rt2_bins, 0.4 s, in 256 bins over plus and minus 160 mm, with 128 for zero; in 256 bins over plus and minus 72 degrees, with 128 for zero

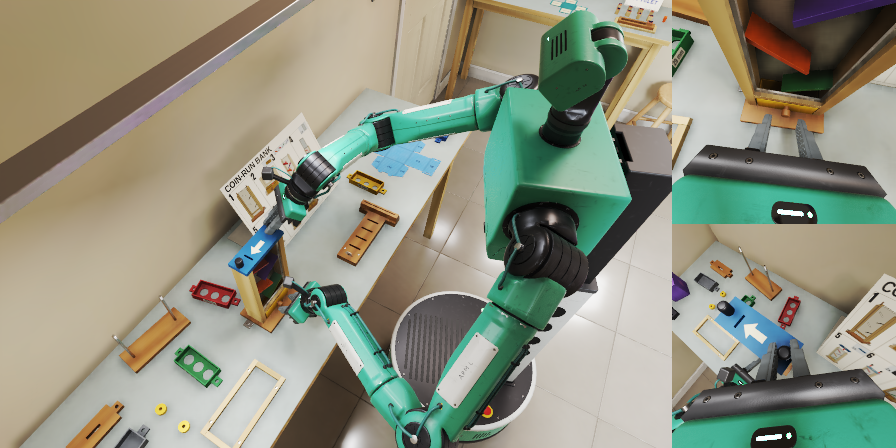R 665 120 1087, 57 26 -78, 42 -91 0, 19. L 617 206 848, 64 -23 -74, -35 -94 -1, 36. Base. Camera 365 753 1936, 12 -61 -78, -98 -19 -1

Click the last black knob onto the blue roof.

0 128 128 121 128 128 128 254 128 128 128 128 128 128 172 128 128 128
